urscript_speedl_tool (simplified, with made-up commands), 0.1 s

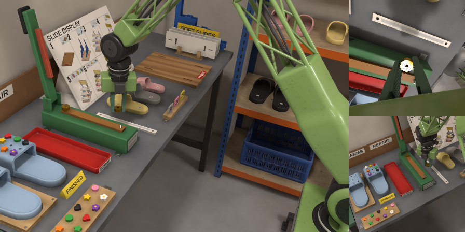R -120 746 1158, 0 100 0, 98 0 20, 25. Camera 834, 5 54 84, 100 -10 0

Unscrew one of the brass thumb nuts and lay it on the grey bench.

speedl(in_tool([0.032, -0.003, 0.176, -0.01, -0.01, 1.24]), a=5)
rq_move(218)
